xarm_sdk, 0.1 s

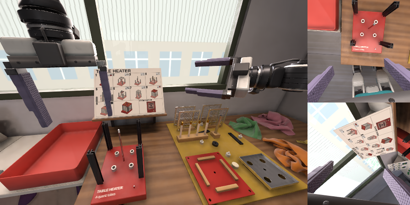R 492 -330 460, 83 55 -9, -46 60 -65, 128. L 436 64 394, 0 0 -100, 0 -100 0, 128. Base. Head -21 24. Camera 156 -32 530, 86 -32 -40, -35 -94 0
right.set_servo_cartesian([491.7, -330.2, 459.9, -97.5, 48.8, -62.1])
right.set_gripper_position(850)
left.set_servo_cartesian([435.8, 64.0, 394.3, 180.0, 0.0, 0.0])
left.set_gripper_position(850)
base.move(0.0, 0.0, 0.0)
head.move(-20.6, 23.7)

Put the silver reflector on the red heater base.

right.set_servo_cartesian([511.8, -411.9, 414.3, -108.5, 67.9, -90.8])
base.move(-0.2, 0.0, 0.0)
